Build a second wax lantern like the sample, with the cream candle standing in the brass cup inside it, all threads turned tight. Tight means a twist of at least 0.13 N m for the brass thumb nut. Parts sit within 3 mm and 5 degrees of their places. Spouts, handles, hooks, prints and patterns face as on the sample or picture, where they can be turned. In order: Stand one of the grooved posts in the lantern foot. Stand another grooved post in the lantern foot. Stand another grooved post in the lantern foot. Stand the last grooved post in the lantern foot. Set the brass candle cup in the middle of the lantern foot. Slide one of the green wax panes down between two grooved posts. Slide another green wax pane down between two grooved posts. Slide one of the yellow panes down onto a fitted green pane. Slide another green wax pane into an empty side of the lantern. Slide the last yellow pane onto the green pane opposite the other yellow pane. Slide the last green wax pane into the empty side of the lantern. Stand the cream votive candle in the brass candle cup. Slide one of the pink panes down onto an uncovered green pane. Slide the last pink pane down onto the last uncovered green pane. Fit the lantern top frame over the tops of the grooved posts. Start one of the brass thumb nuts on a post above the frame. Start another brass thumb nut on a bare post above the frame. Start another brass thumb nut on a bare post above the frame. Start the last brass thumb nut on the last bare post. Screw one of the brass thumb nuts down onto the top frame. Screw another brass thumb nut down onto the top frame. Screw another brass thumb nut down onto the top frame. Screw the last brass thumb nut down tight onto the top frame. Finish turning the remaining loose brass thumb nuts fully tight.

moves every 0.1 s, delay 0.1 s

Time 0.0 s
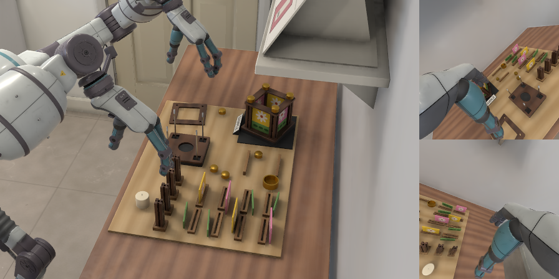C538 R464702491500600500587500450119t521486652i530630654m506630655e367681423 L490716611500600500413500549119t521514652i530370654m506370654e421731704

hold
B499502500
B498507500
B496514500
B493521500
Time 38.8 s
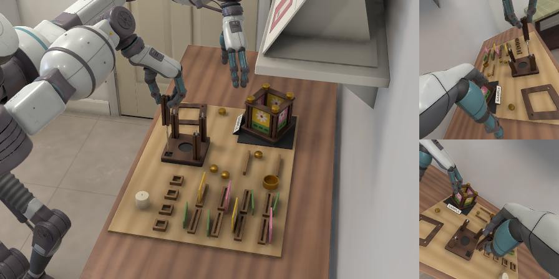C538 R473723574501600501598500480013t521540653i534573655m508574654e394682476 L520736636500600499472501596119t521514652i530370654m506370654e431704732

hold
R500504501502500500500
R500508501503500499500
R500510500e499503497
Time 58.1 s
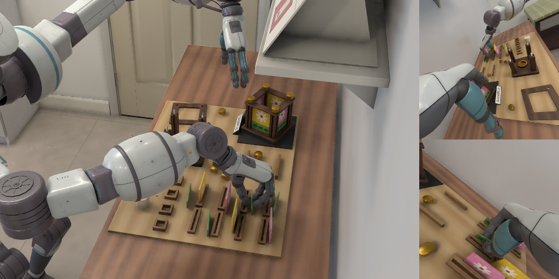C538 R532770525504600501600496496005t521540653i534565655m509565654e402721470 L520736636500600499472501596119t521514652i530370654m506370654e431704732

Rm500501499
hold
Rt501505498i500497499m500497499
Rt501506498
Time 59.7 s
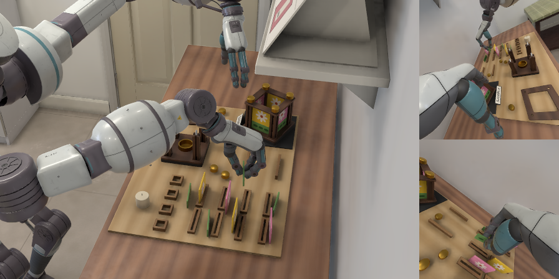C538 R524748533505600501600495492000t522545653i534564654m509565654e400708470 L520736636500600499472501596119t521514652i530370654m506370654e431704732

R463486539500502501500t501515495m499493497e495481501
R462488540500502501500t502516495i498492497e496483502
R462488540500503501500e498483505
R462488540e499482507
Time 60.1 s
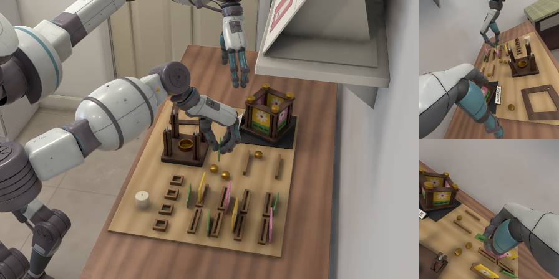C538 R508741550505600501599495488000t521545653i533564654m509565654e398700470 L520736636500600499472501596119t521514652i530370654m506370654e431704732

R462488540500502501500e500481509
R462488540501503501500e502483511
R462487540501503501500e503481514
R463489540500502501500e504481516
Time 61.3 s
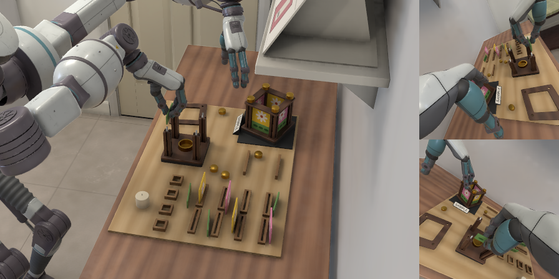C538 R475739585505600501598495479000t521545653i533564654m509565654e401686483 L521736635500600499472501596119t521514652i530370654m506370654e431704732

R501500500499500500500m499495497
R502503501496501501500
R503506502494502501500
R503507502495502501500
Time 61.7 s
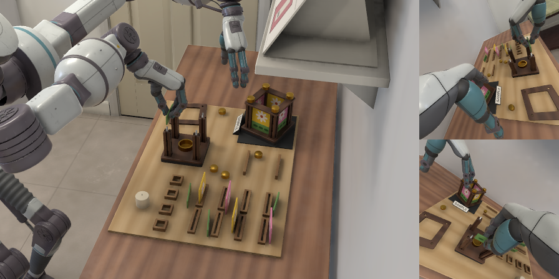C538 R475740585504600497597495478000t521545653i533564655m509565654e402686484 L520736635500600499472501596119t521514652i530370654m506370654e431704732

R501506502496501500500
R500506500
R500505500
R500504500
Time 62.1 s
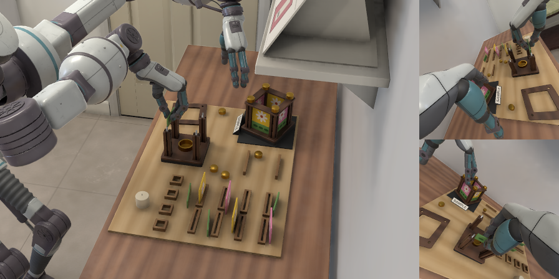C538 R476743585504600492597494477000t521545653i533564655m509565654e404685488 L520736636500600499472501596119t521514652i530370654m506370654e431704732

R500503501
R500502502
R500502502
R500503500502500500500
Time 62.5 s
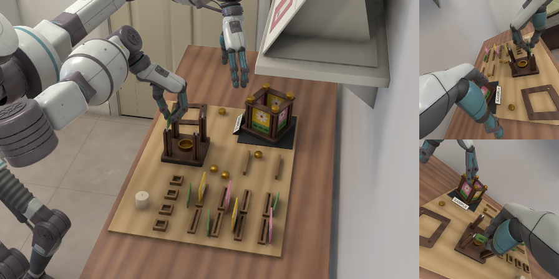C538 R476744586504600492597494477000t521545653i533564655m509565654e405685488 L520736636500600499472501596119t521514652i530370654m506370654e431704732

R500505498503500500500
R500506497505500499500
R499506496507500498500e494509485
R499503497505500499500
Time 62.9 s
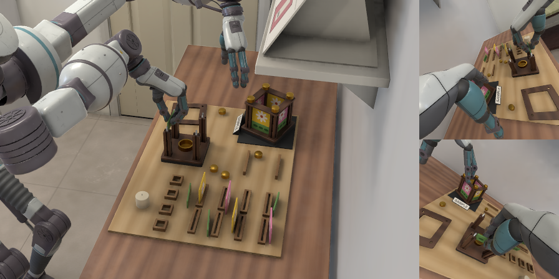C538 R476746585505600498597495476000t521545653i533564654m509565654e404688486 L520736636500600499472501596119t521514652i530370654m506370654e431704732

hold
R500500501
hold
hold
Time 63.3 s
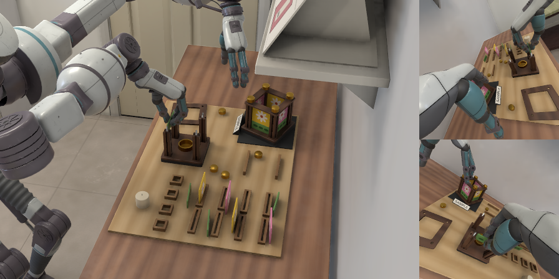C538 R475746585505600501597495476000t521545653i533564654m509565654e403689483 L520736636500600499472501596119t521514652i530370654m506370654e431704732

hold
R500509499
R500519500
R500526500
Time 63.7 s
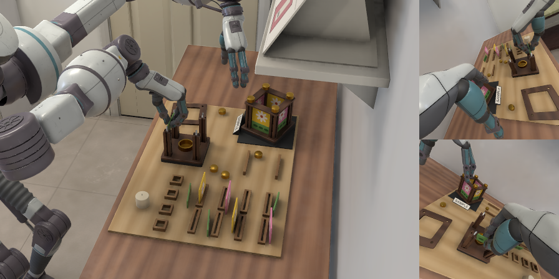C538 R475749584505600501597495476000t521545653i533564654m509565654e403690483 L520736636500600499472501596119t521514652i530370654m506370654e431704732

R500527500
R500527500e504513498
R500526500e504511500
R500519500e502508498
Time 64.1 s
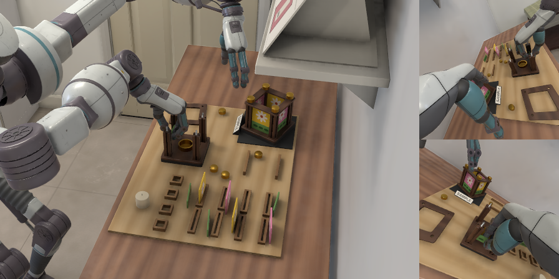C538 R476761585505600501597495476000t521545653i533564654m509565654e405696482 L520736635500600499472501596119t521514652i530370654m506370654e431704732

R500513500t501508498i499495498m500497499e502507499
R500506500t500503499i500498499m500499499e501504499
Rt500499500i500501500m500500499e500501499
Rm500501500
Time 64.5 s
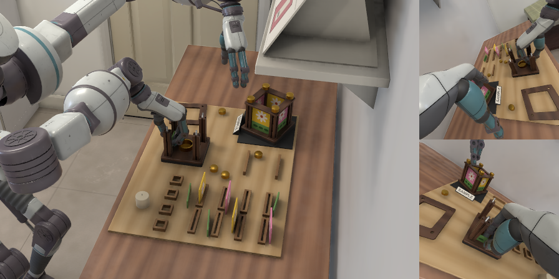C538 R475765585505600501597495476001t521544653i533564654m509565654e406699482 L520736635500600499472501596119t521514652i530370654m506370654e431704732

Ri500501500
Rt500499500i500501500m500501500
Rt500497500i500504500m500503500
Rt500495500i500507500m500507500
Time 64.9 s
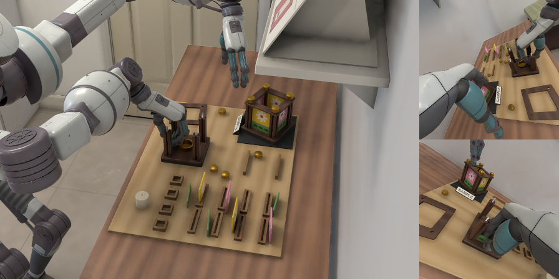C538 R475765585505600501597495476004t521542653i533566654m509567654e406699482 L520736636500600499472501596119t521514652i530370654m506370654e431704732

Rt500497500i500508500
Rt501500500m500504501
Rt500502500i501504501m500502501
R499499500t500503500
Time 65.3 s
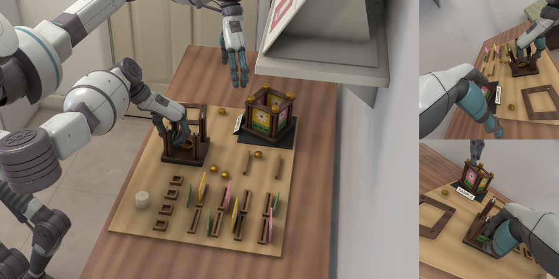C538 R475765585505600501597495476013t521539653i533572654m509573654e406699482 L520736636500600499472501596119t521514652i530370654m506370654e431704732

R499497500t500502500i501503501
Ri501503501
Ri500501500
hold
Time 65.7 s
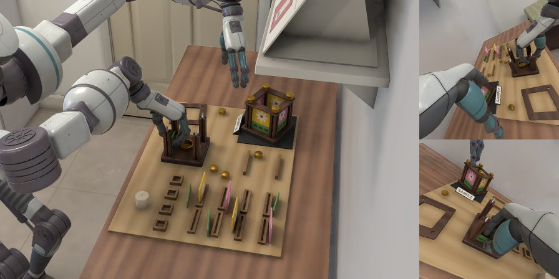C538 R475764585505600501597495476013t521542653i534575655m509574655e406699482 L520736636500600499472501596119t521514652i530370654m506370654e431704732

Ri500499500
R500499500
R500490500
R500479500
R500466500e494481502
R501457499e492477502
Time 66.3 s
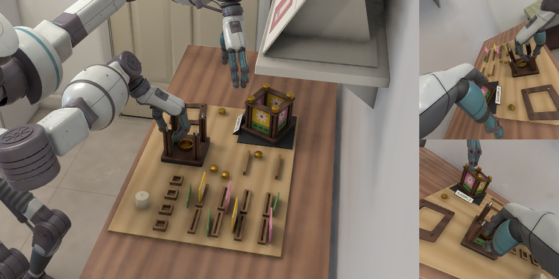C538 R475759585505600501597495476012t521542653i534574655m509574655e406697482 L520736635500600499472501596119t521514652i530370654m506370654e431704732

R505451496500501500500e490475501
R511453490t500499500i500501500m500502500e490478500
R523465480500501500500t500498500i500502500e492489496
R534482471500501500500e495500493
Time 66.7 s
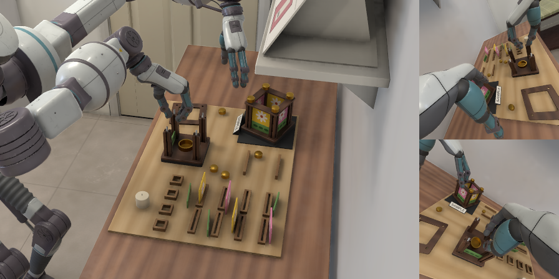C538 R479738582505600501597495475013t521541653i534575655m509575655e402687482 L520736636500600499472501596119t521514652i530370654m506370654e431704732

R540502466e498511490
R542512465500501500500e501516491
R541518465e503518493
R540518466500501499500
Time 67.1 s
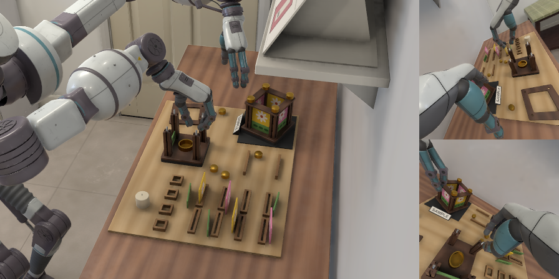C538 R496739567504600501596496474016t521540653i534576655m509576655e401690479 L520736635500600499472501596119t521514652i530370654m506370654e431704732

R539519466500502499500
R540518466e505517498
R540519466e506516500
R540519467e507518501
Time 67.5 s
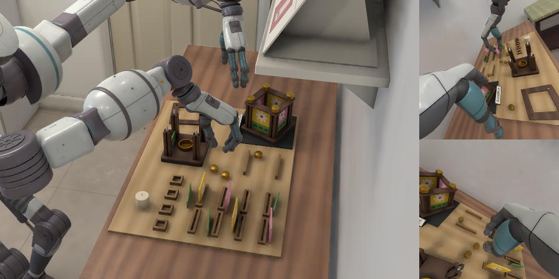C538 R513747553504600501596496472016t521540653i534576655m509576655e403698477 L520736635500600499472501596119t521514652i530370654m506370654e431704732

R540519467499501499500e507517503
R540519466e511518507
R540519466500501499500e511518508
R540518466500501499500e512516511
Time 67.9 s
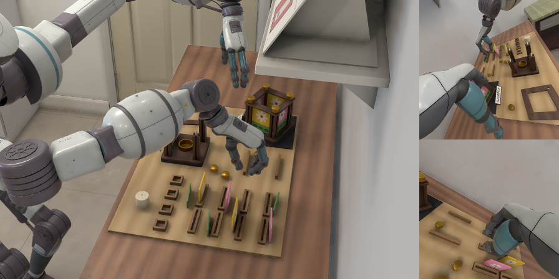C538 R530754538504600500596497471016t521540653i534576655m509576655e406705479 L520736636500600499472501596119t521514652i530370654m506370654e431704732

R538518468e511517512
R535516472499501499500e512515515
R526512480
R515508488
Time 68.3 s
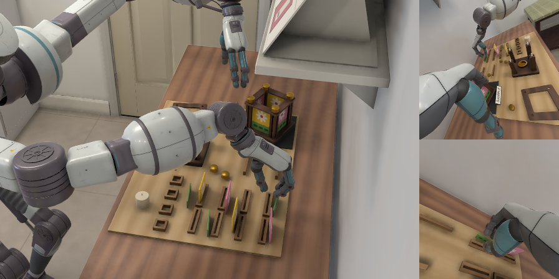C538 R545761525503600500595497470016t521540653i534576655m509576655e411712485 L520736635500600499472501596119t521514652i530370654m506370654e431704732

R507504495
R502501498
hold
hold
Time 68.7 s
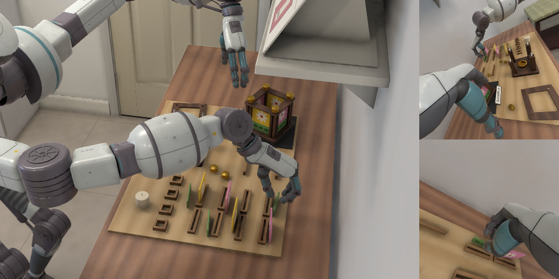C538 R548763523504600500595496470016t521540653i534576655m509576655e413714487 L520736635500600499472501596119t521514652i530370654m506370654e431704732

R500505500500501499500
R499511500
R499513500
R500511500500500499500
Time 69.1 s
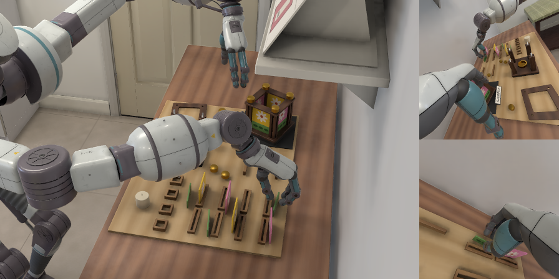C538 R548766523505600500595495469016t521540653i534576655m509576655e413715486 L520736636500600499472501596119t521514652i530370654m506370654e431704732

R500511501
R500510501
R500506500
hold
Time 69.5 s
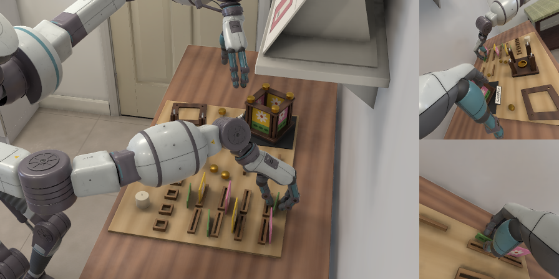C538 R548770523506600500595495469016t521540653i534576655m509576655e413718486 L520736636500600499472501596119t521514652i530370654m506370654e431704732

R500500500
Rt500504500i500495500m500496500
Rt500506500i500494500m500495500
Rt500501500i500493500m500494500
Ri500493500m500494500
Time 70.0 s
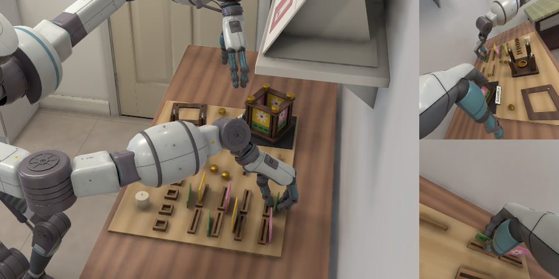C538 R547770523506600500595495469010t521541654i534571655m509572655e413718486 L520736636500600499472501596119t521514652i530370654m506370654e431704732

Ri500494499m500494499
Rt500504499i499498499m500499499
Rt501509498i499498499m500499499
Rt501516496i499496498m499497498
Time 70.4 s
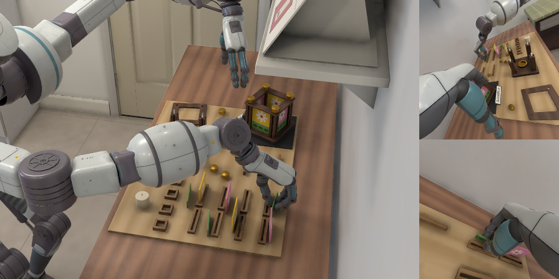C538 R548770523506600500595495469005t521541654i533565654m509567654e413718486 L520736636500600499472501596119t521514652i530370654m506370654e431704732

Rt502520494i498493497m499494497
hold
Rt502519494i499494498m500495498
R502496499
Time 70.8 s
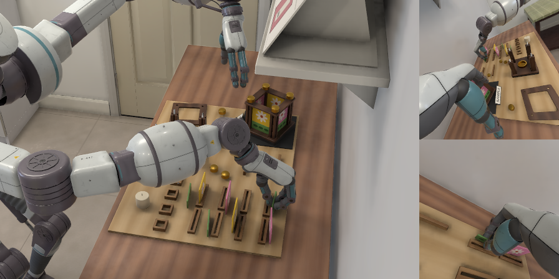C538 R547770523505600500595495469000t521543653i532563653m508564653e413718485 L520736636500600499472501596119t521514652i530370654m506370654e431704732

R502489499500499500500e499492501
R498482502500494500500e497489497
R492477507500488500500m499494497
R484478511500483500500i498493497
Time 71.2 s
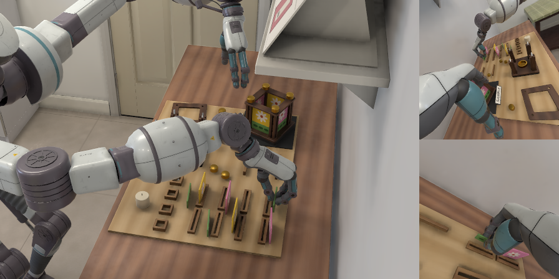C538 R547765524505600500597495475000t521545653i533563654m509565653e412716485 L521737636500600499472501596119t521514652i530370654m506370654e431704732

R477482516500481500500
R473486520501481500500
R472488521501481500500e487498481
R472488521500481501500e489498485
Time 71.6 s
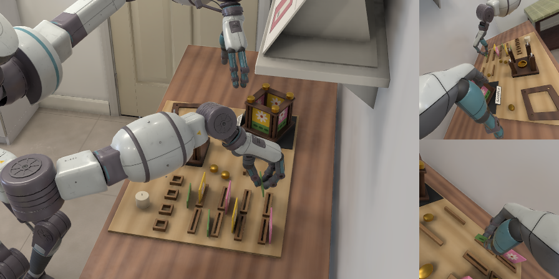C538 R537757531506600501600494502000t521545653i533563654m509565653e407714477 L520736635500600499472501596119t521514652i530370654m506370654e431704732

R472487522500481501500e490500487
R472488522501481501500e491502488
R472488522501481501500e491502489
R472488521501482501500
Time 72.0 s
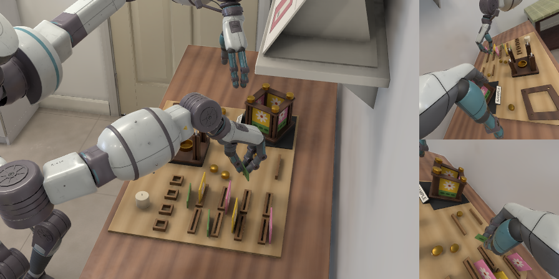C538 R525752540505600502595495530000t521545653i533563654m509565653e402714471 L520736636500600499472501596119t521514652i530370654m506370654e431704732

R472487522501482501500
R472489522501481501500
R472488521501481501500e496504495
R472489521501481501500e498503497
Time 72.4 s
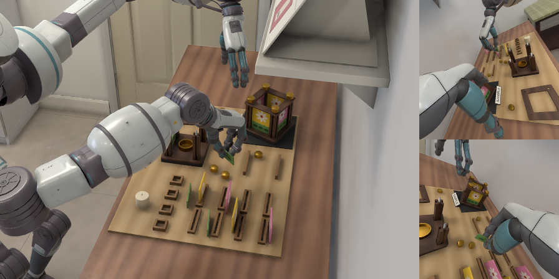C538 R513747550504600504584495554000t521545653i533563654m509565653e400716468 L520736636500600499472501596119t521514652i530370654m506370654e431704732

R472488522500481501500e501504500
R472489522500481501500e503504502
R472488523500481501500e503503503
R472487522500481501500e505503505
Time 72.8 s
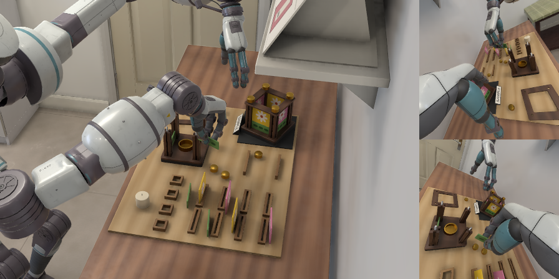C538 R501742559503600504566495575000t521545653i533563654m509565653e399717467 L520736636500600499472501596119t521514652i530370654m506370654e431705732

R471488523501481501500e505503505
R472490522501481501500
R473490521500481501500
R478497518500482501500
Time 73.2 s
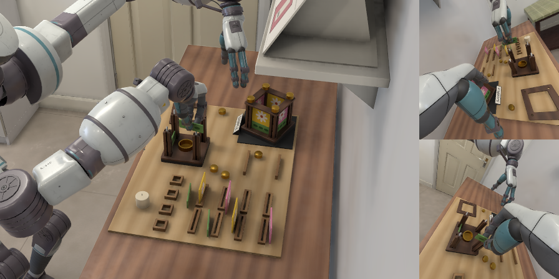C538 R489736568502600505542494590000t521545653i533563654m509565653e400718468 L520736636500600499472501596119t521514652i530370654m506370654e431704732

R485507513500483501500
R493512506500487501500
R498508502
hold
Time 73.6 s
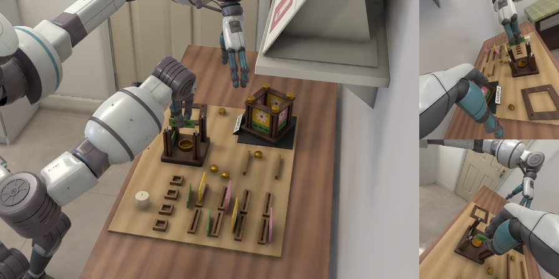C538 R483739573501600505522495597000t521545653i533563654m509565653e404723471 L520736636500600499472501596119t521514652i530370654m506370654e431704732

R499500500500500501500
hold
R501503501498501503500e502494503
R502507503495503508500
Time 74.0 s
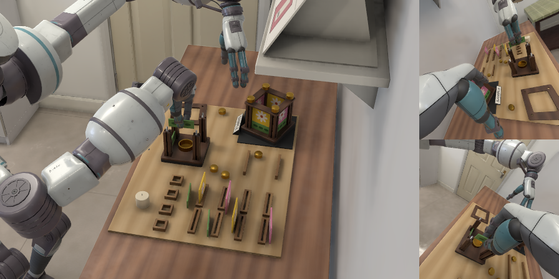C538 R483739573500600505522495597000t521545653i533563654m509565653e404723472 L520736636500600499472501596119t521514652i530370654m506370654e431704732

R502508504494503509500
R501508503497501506500
R501506500499500503500
R500506498500500501500
